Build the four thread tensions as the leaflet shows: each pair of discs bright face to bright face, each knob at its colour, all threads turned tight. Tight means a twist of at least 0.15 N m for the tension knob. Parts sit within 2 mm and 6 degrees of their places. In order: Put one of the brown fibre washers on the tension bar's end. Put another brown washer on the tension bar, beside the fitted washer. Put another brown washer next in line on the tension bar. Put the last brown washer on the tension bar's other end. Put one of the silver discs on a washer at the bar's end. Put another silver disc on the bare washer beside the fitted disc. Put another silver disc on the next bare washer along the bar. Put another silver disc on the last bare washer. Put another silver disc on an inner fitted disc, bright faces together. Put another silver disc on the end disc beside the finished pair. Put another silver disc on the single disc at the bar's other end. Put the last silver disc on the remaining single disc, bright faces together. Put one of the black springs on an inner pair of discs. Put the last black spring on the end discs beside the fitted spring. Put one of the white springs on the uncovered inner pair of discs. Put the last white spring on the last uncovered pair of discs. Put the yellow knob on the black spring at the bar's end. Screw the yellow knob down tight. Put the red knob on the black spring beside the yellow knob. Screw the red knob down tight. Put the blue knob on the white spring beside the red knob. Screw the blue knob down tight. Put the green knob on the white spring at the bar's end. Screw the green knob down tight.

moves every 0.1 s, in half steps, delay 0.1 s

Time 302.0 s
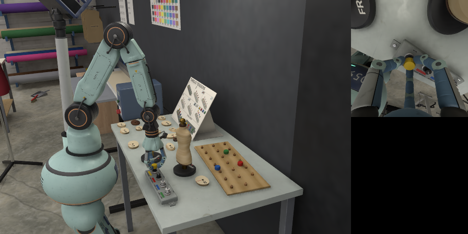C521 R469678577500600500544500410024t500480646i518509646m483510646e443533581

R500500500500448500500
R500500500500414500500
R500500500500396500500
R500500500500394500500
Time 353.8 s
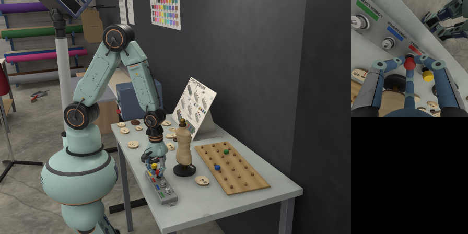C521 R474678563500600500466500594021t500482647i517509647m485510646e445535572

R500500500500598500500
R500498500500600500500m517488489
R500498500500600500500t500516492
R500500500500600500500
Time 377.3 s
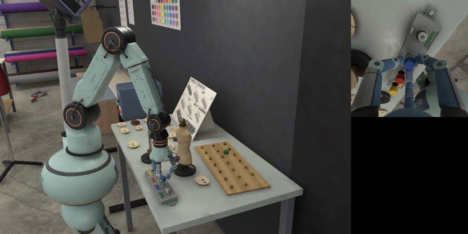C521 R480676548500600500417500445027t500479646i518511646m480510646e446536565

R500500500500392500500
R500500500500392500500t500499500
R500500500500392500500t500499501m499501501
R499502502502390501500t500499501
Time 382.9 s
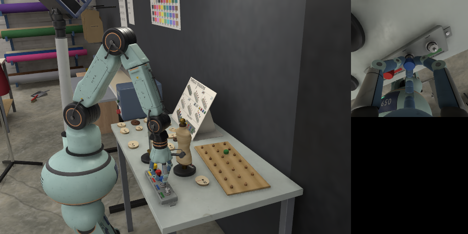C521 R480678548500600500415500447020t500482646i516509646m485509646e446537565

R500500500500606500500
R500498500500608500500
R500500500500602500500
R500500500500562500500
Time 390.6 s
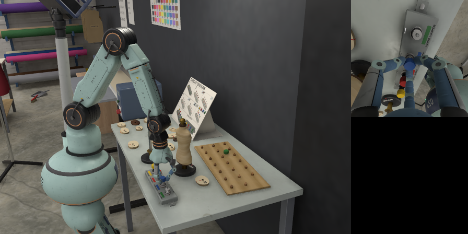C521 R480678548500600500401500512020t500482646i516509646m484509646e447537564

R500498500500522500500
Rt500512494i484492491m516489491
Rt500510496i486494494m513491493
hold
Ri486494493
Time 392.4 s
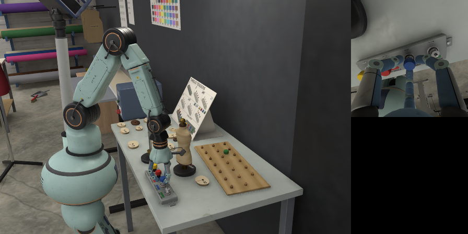C521 R480678548500600500482500402031t500477646i520512646m480512647e447537565

R500500500502394501500
R500500500502392501500
R500500500500394500500
R500500500500394500500
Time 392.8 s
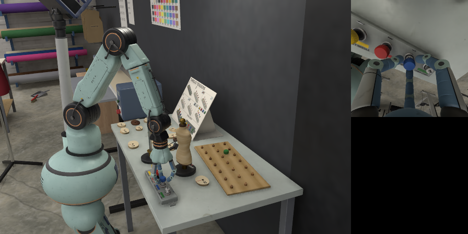C521 R480678548500600500551500414031t500477646i521512646m480512647e447537564

R500500500500394500500
R500500500500392500500
R500500500500390500500
R500500500500392500500
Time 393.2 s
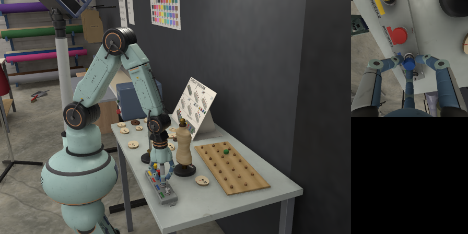C521 R480678548500600500599500487031t500477646i521512646m480512647e447537565

R500500500500394500500
R500500500500394500500
R500500500500390500500
R500500500500392500500
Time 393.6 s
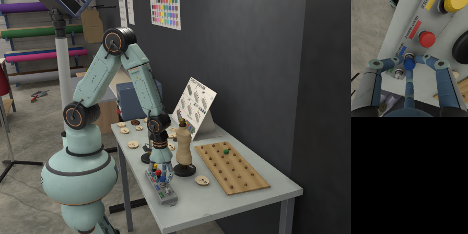C521 R480678548500600500584500555031t500477646i521512646m480512647e446537565

R500500500499392502500
R500500500499392502500
R500500500500394500500
R500500500500394500500
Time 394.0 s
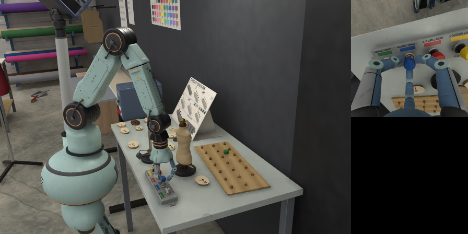C521 R480678548500600500509500600031t500477646i521512646m480512647e447537565

R500500500500392500500
R500500500502392501500
R500500500502392501500
R500500500500416500500
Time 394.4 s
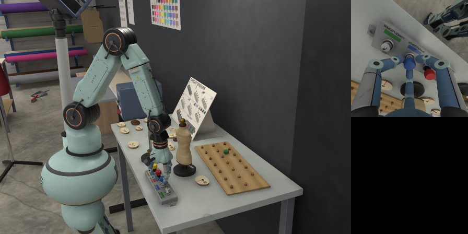C521 R480678548500600500435500576031t500477646i521512646m480512647e447537564

R500500500500458500500
R500500500500490500500
hold
hold
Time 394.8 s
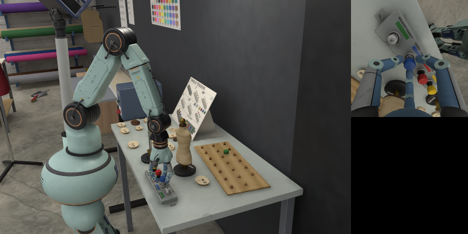C521 R480678548500600500428500569031t500477646i521512646m480512647e447537565

R499500502500502500500t500505500i496498500m505497500
R499500502500504500500
R500500500500510500500t500505500i496498500m505497500
R500500500500520500500t500499500i496498500m505497500
R500500500500552500500t500503499i496498499m505497498
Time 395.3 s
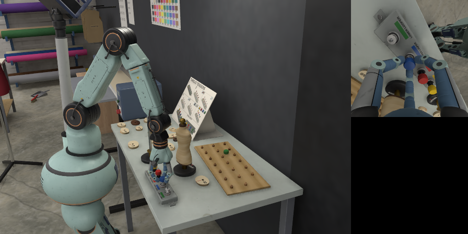C521 R480678548500600500434500575024t500480647i518510647m484510648e447537565

R500500500500588500500t500510496i489494494m512492493
R501500498498606499500t500516492i482490489m518488488
R498500499500606500500t500517492i480489488m520487487
R500500500500608500500
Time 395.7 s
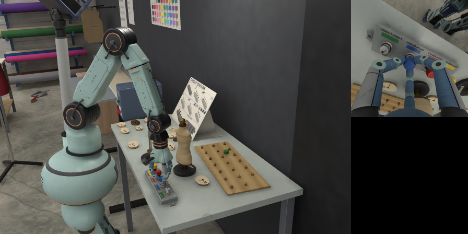C521 R480678548500600500500500600020t500482646i516509646m485509647e447537565

R500500500500608500500i481490489
R500500500500606500500
R500500500500608500500
R500500500500606500500
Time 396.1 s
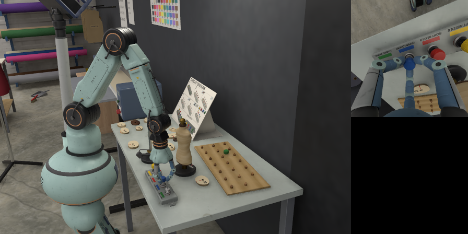C521 R480678548500600500572500569020t500482646i516509646m485509647e447537564

R500498500500608500500
R500500500500608500500
R500500500500608500500
R499498502500608500500
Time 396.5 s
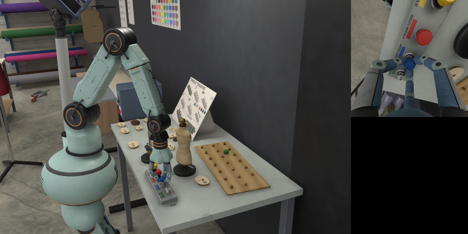C521 R480678548500600500600500496020t500482646i516509646m485509647e447537564

R499500502500610500500
R500500500500608500500
R500498500500606500500
R500500500500608500500
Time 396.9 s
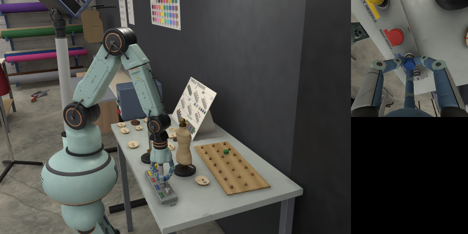C521 R480678548500600500573500432020t500482646i516509646m485509647e447537564

R500500500500608500500
R502498501500608500500
R502500501500608500500
R500500500498606499500
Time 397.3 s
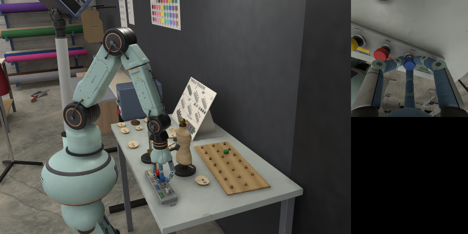C521 R480678548500600501490501400020t500482646i516509646m485509647e447537564

R500498500498608499500
R502500501500608500500
R500500500500606500500
R500498500500606500500
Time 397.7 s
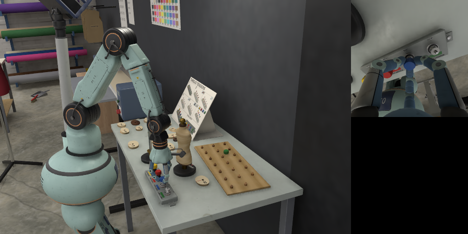C521 R480678548500600500428500431020t500482646i516509646m485509647e447537564

R500500500500608500500
R500500500500610500500
R500498500500600500500
R500500500499562502500
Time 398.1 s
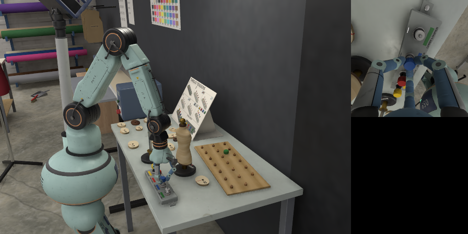C521 R480678548500600500400500504020t500482646i516509646m485509647e447537564

R500500500499522502500
hold
Rt500513494i484491491m516488489
Rt500508497i490494495m510492494
R500498500500498500500t500503499i497498499m504497499
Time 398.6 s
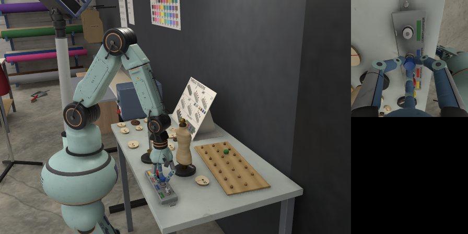C521 R480678548500600500403500522021t500482646i516509646m485509647e447537564

R500500500500496500500t500499500i501500500m500501500
R500500500500492500500t500497500i502501500m498502500
R500500500500482500500t500496499i503502499m497502499
R500500500500448500500
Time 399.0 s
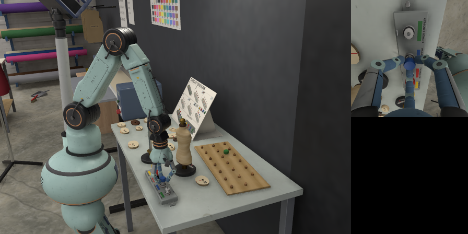C521 R480678548500600500401500510027t500478646i519511646m482511647e447537564

R500500500500414500500t500499500i501501500m497502500
R500500500500400500500m498501500
R500500500500398500500t500500501i501500501
R500500500500396500500t500499500
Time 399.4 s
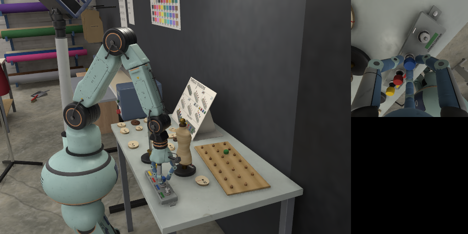C521 R480678548500600500420500440031t500477647i520512646m480512647e447537565

R500500500501398498500
R500500500502396501500
R501500498502396501500
R501500498500394500500
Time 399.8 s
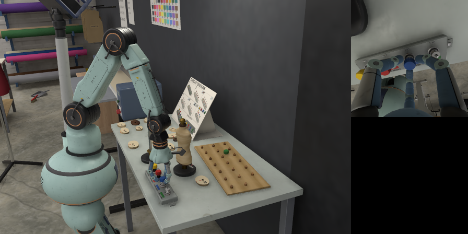C521 R480678548500600500485500401031t500476646i521512647m480512647e447537564

R500500500500396500500
R499500502500396500500
R500500500500396500500
R500500500502396501500
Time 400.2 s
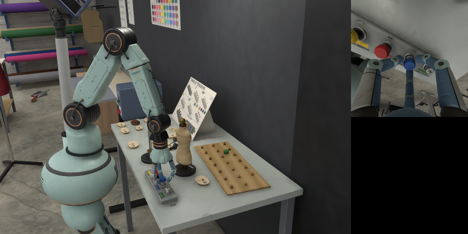C521 R480678548500600500552500414031t500476646i521512647m480512647e447537565

R500500500502398501500
R500500500500398500500
R500500500500398500500
R500500500500396500500
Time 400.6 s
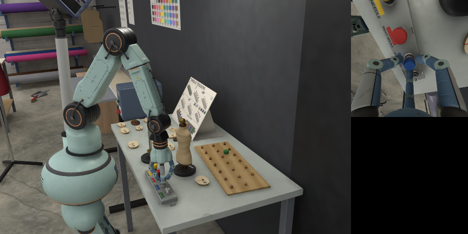C521 R480678548500600500599500485031t500476646i521512647m480512647e447537565

R500500500500396500500
R500500500500398500500
R500500500500396500500
R500500500500398500500
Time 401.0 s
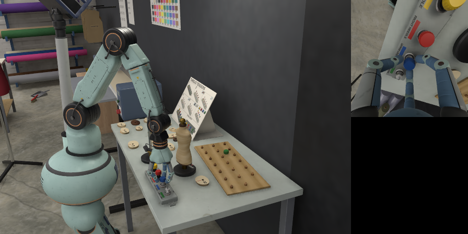C521 R480678548500600500581500559031t500476646i521512647m480512647e447537565

R500500500500398500500
R500500500500396500500
R500500500500396500500
R500500500500398500500
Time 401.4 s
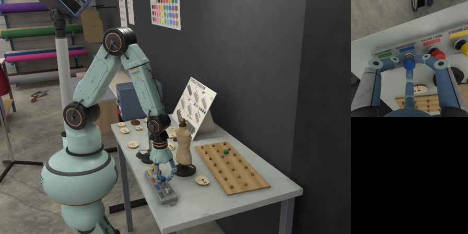C521 R480678548500600500526500597031t500476646i521512647m480512647e447537564

R500500500500398500500
R500500500500396500500
R500500500500402500500
R500500500500440500500
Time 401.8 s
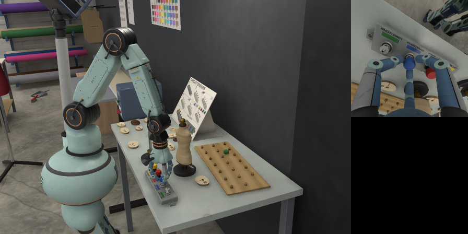C521 R480678548500600500447500585031t500476646i521512647m480512647e447537564

hold
hold
hold
R500500500500502500500t500504500i495498500m504497500
R500500500500504500500
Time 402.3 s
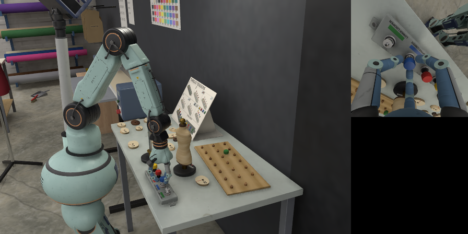C521 R480678548500600500444500583031t500476646i520511647m480512647e447537564

R500500500500508500500t500504500i495497500m504497500
R500500500500518500500t500504500i500499500m504497500
R500500500500550500500t500504498i493496497m506496497
R500500500499584502500t500512494i482491490m516491490
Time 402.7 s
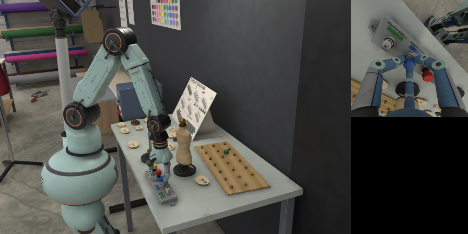C521 R480678548500600500454500589024t500480647i518510647m483510647e447537564

R500500500499600502500t500520489i473486482m525485483
R500500500500602500500t500521489i472486481m526484482
R500500500500602500500t500520489
R500498500500602500500m524485483
